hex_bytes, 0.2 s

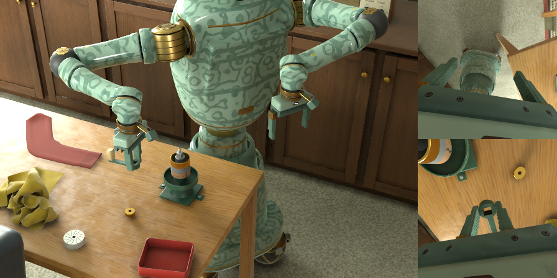R -227 1152 1473, 1 100 0, -44 0 -90, 31. L 232 1128 1604, 0 100 1, -87 0 -49, 110. Camera 1268, -1 59 81, 100 1 0

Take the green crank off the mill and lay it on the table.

70B875A29800800800D437FE801800800800800000
